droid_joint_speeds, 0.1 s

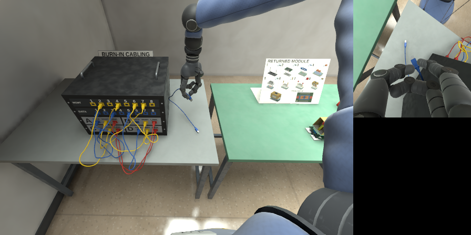R joints 120 36 -128 102 -67 25 50, 758 -250 1067, -10 3 -99, -21 98 5, 0, tips 0 -5 169, 15 21 178, -15 -25 119. Torso joints 755. Base. Head -14 46. Camera 135 -25 1571, 67 -16 -73, -24 -97 0

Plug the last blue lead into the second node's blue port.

[0.19, 0.10, 0.03, 0.21, 0.02, -0.27, -0.73, 1.00, 0.000, 0.000, 0.000, 0.000, 0.000, 0.000, 0.000, 0.000, 0.000, 0.001, 0.000, 0.000, 0.00, 0.00, 0.00]
